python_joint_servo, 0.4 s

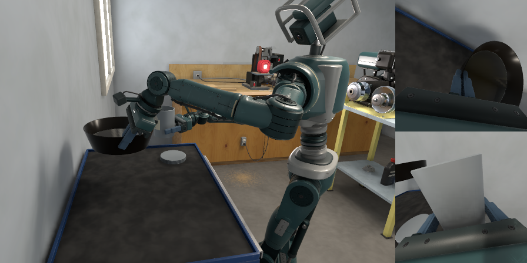R joints 43 -11 -49 57 -98 21 -58, 566 246 74, 43 90 -12, 90 -43 1, 89. L joints 98 106 -87 95 -99 69 47, 377 653 180, 50 22 -84, 75 -58 30, 3. Torso joints 490. Camera -179 1167 483, 49 -80 -34, -85 -53 3
right.servo_j([0.751, -0.193, -0.858, 1.000, -1.706, 0.364, -1.016])
right.gripper.move(0.089)
left.servo_j([1.712, 1.846, -1.518, 1.666, -1.728, 1.196, 0.820])
left.gripper.move(0.003)
torso.move(0.490)

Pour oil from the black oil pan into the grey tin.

right.servo_j([0.749, -0.191, -0.859, 1.005, -1.708, 0.364, -1.013])
right.gripper.move(0.074)
left.servo_j([1.715, 1.695, -1.468, 1.591, -1.612, 1.225, 0.646])
left.gripper.move(0.000)
